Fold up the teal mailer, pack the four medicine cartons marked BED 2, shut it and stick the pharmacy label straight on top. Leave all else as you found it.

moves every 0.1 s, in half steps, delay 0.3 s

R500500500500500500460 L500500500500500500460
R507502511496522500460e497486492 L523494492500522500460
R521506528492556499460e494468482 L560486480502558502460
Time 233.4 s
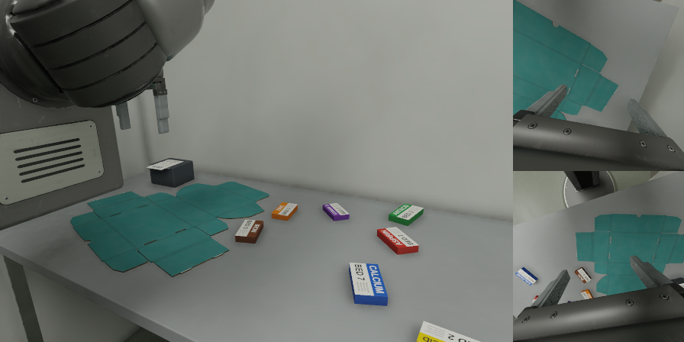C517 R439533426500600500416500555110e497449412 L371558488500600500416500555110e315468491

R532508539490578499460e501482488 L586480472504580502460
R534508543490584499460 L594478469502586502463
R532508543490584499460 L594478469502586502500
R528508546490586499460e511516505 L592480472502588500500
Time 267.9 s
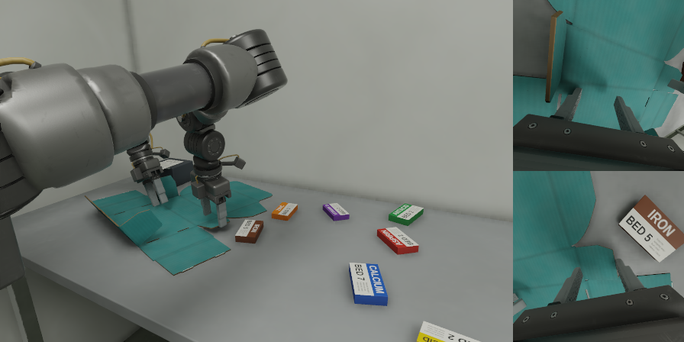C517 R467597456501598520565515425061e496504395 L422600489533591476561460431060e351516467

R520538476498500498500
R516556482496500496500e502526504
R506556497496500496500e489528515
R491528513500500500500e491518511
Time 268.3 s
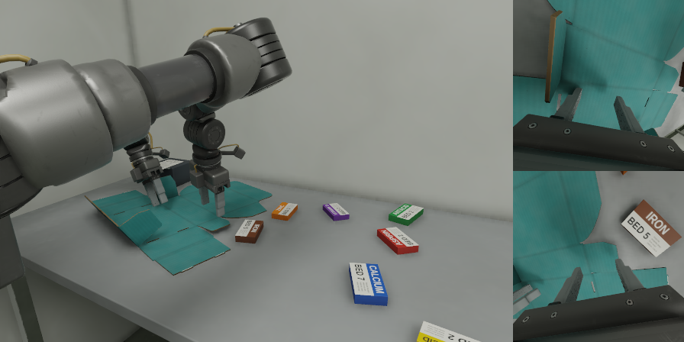C517 R467592456499598522564518426060e498502392 L422600489533591476561460431060e351516467

R486496521507500505500e498504502
R480468528
R477456532
R464456541500500500500
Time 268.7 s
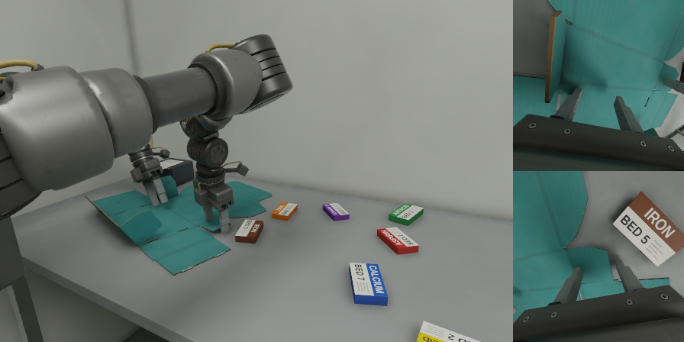C517 R469602454500598520565515425060e498507394 L422600489533591476561460431059e351516467

R456464548498500498500
R451472553
R450484551
R456500548504500504500
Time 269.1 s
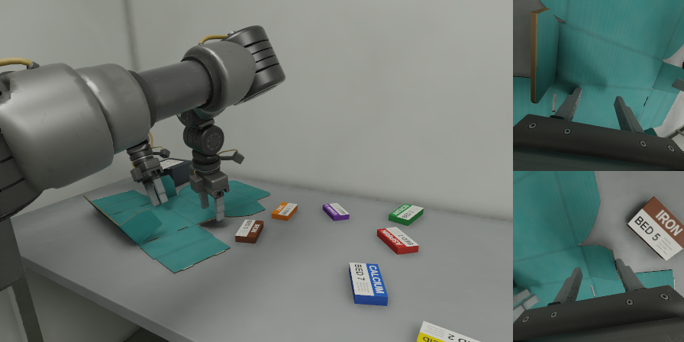C517 R465594460499598522564517425061e494503396 L422600488533592476561460431060e352516467

R462518546509500507500
R471534535511500509500
R484542522511500509500
R493540511511500507500
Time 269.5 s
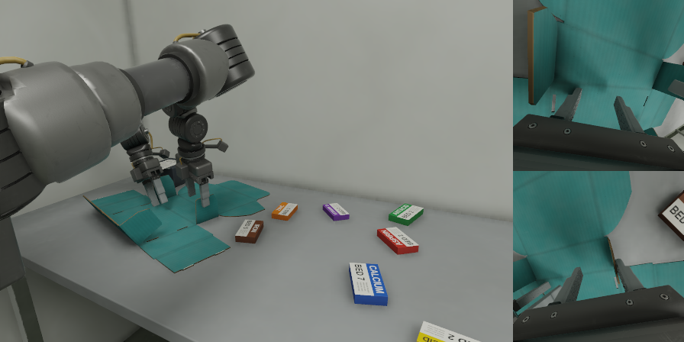C517 R455590469499598521565517425060e482502404 L422600488533591476561460431060e351516467

R494532503509500505500
R484512483507500505500e519506490
R470492463e521486486
R464482453502500504500
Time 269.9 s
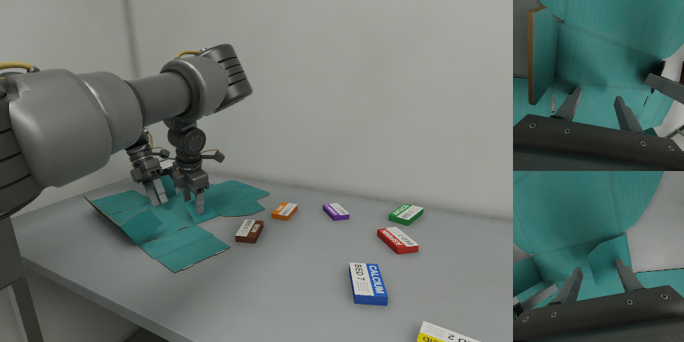C517 R450597476494596528563526427060e482510405 L422600488533591476561460431060e351516467

R466476455 L504504498
R488446461490498499500 L503488492
R515416465477498494500 L500470482498502498500
R540408474471498491500 L478472458
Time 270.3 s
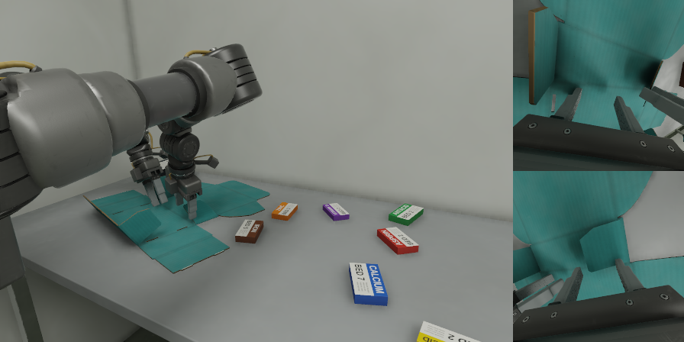C517 R444598469491594532562531428060e486509403 L422600488533591476561460431060e351516467

R559422485471498487500 L456486438
R583456505475500486500 L454504440
R592488522483500486500 L464516453
R566504518491500491500 L482528474
